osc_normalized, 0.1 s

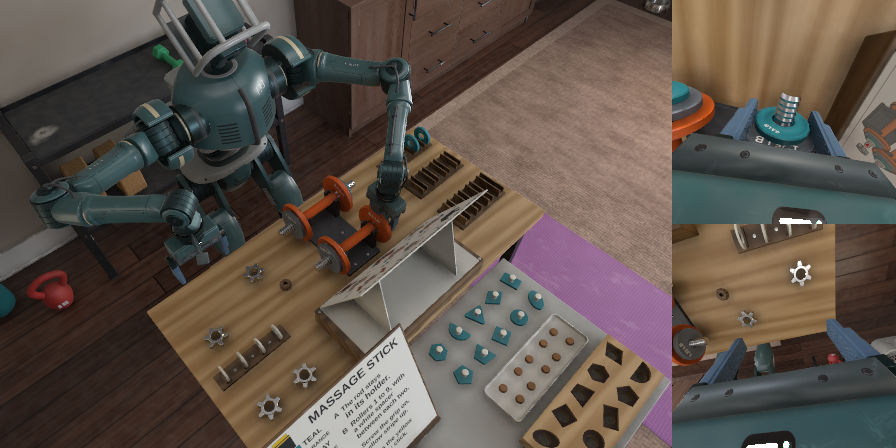R 390 -335 248, -2 -1 -100, 0 -100 1, 110. L 497 168 75, -9 0 -100, 100 -1 -9, 69. Base. Camera 1085 -509 1216, -46 39 -79, 67 74 -3

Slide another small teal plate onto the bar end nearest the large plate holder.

[0.000, 0.000, 0.000, 0.000, 0.000, 0.000, -1.00, 0.000, 0.000, 0.000, 0.000, 0.000, 0.000, -0.45, 0.000, 0.000, 0.000]
